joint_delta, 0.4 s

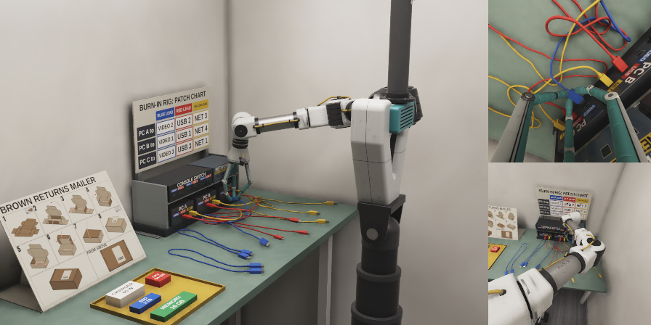R joints 75 45 -85 72 77 -74 18, 705 -384 55, 13 -1 -99, 97 19 13, 13, tips 0 -9 199, 17 9 202, -10 4 202. Torso joints 416. Base. Camera -510 1583 781, 50 -83 -25, -86 -51 0

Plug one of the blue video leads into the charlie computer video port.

R500499508490511504498487t500508497i475490491m526493490 B500500500
